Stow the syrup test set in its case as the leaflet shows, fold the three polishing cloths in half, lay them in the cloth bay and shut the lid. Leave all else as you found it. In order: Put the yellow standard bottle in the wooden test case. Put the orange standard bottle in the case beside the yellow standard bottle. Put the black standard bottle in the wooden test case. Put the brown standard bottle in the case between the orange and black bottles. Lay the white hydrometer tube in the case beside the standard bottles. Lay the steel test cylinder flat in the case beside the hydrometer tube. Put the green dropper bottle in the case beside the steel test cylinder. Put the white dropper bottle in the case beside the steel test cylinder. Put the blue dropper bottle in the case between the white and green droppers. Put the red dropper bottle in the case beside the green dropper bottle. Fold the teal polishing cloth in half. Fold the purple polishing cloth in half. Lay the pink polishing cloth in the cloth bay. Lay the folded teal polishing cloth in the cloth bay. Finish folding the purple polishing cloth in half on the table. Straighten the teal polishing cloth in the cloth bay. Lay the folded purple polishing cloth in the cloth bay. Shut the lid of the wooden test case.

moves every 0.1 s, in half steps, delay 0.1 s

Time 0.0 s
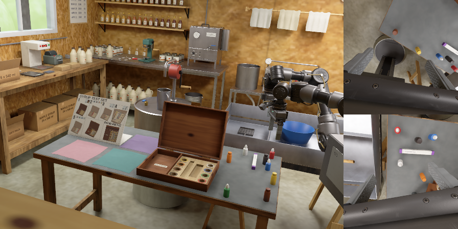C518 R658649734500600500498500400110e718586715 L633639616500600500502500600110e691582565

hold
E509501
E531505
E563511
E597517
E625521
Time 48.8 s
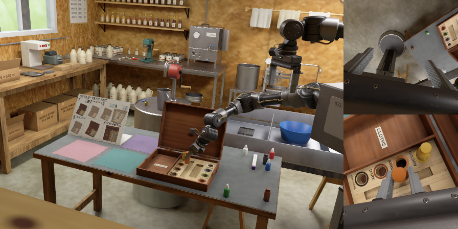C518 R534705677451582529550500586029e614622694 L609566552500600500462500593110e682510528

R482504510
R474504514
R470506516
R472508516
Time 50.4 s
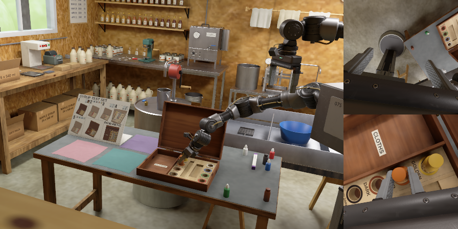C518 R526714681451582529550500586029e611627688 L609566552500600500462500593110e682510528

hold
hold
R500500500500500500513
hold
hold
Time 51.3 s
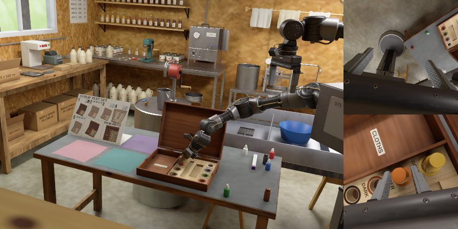C518 R526716682451582529550500586043e611628687 L609566552500600500462500593110e682510528

R502486498
R502476500
R502468500
R504458498
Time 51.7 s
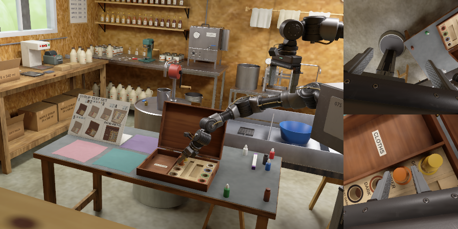C518 R526713681451582529550500587043e611627688 L609566552500600500462500593110e682510528

R510452496
R520452492500496500500
R532458486500492500503
R550468476500488500500
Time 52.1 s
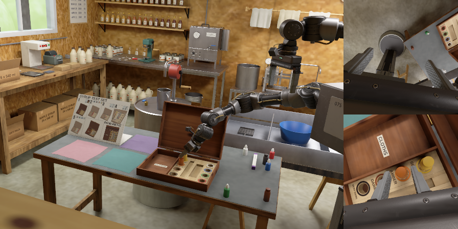C518 R529703680450582528549500587043e612622692 L609566552501600500462500593110e682510528

R564476470500486500505
R578486463500482500500
R586490461500478500500
R590494461500476498500
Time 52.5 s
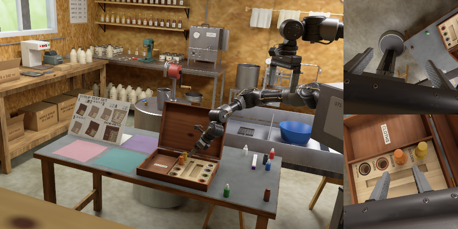C518 R540699675447582524541500591048e618617701 L609566552501600500462500593110e682510528

R590494469500474498500
R588496477500472500500
R586498487498470500503
R586500497498466500500
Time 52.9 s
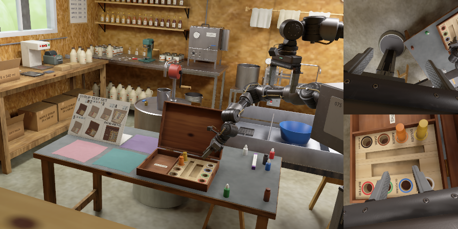C518 R558698669444582514524499597048e626611709 L609566552501600500462500593110e682510528

R586500505500464500500
R586500509500462500500
R586500511500460498500
R584500511500460500500
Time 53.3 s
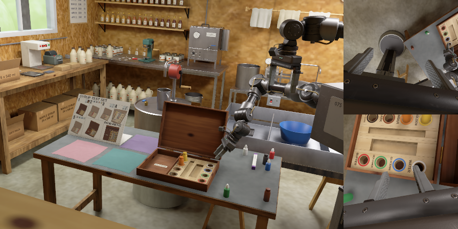C518 R577698669443582499497500600051e636601717 L609566552500600500462500593110e682510528

R584500511498462500500
R586500513498462500500
R584498513500462500500
R586500519500462502500
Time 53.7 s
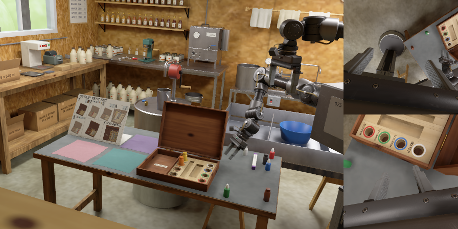C518 R594698671446582483471500596051e642590720 L609566552500600500462500593110e682510528

R584500523500464502500
R586502533500464500500e516472504
R584502539500464500500e518478504
R584502547498466500500e512480502
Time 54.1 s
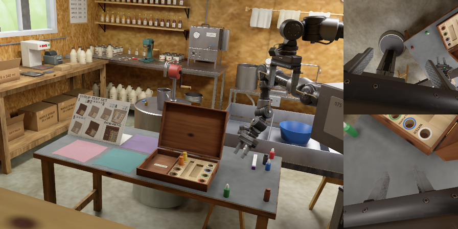C518 R611698677451582471448500586051e645583721 L609566552500600500462500593110e682510528

R584504551500468500500
R586506553500468500500
R584504553500468500500
R586504555500466500500
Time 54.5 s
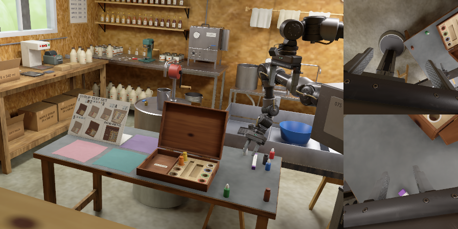C518 R627699687459582460430500572051e647580721 L609566552500600500462500593110e682510528

R586504555500468500500
R586506555500468498500
R586506555500468498500
R580506551500468500500
